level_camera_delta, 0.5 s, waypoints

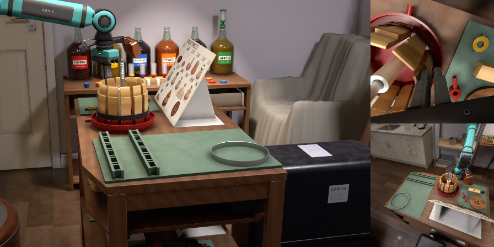R -285 447 1939, 3 100 -3, -68 4 73, 7. Camera 594, 0 30 95, 100 -1 0

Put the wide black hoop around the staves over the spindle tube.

R502469499500500500501
